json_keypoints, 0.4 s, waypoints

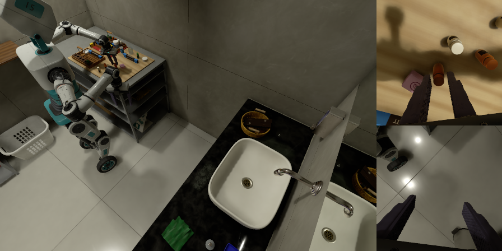R 278 -470 1033, 0 0 -100, 74 -67 0, 87. L 536 161 889, 14 11 -98, -65 76 0, 30. Base. Camera -34 -1420 2007, 42 43 -80, 73 -68 1
{"right": {"points": [278.0, -470.6, 1153.1, 238.5, -434.3, 1033.3, 317.2, -506.0, 1032.9]}, "left": {"points": [519.3, 148.1, 1006.8, 519.6, 180.3, 888.5, 551.8, 142.5, 888.7]}, "base": [0.0, 0.0, 0.000]}

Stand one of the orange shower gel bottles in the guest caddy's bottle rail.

{"right": {"points": [278.1, -470.7, 1153.1, 238.5, -434.4, 1033.3, 317.2, -506.1, 1032.9]}, "left": {"points": [519.4, 148.1, 1015.8, 524.0, 175.2, 897.6, 547.4, 147.7, 897.7]}}
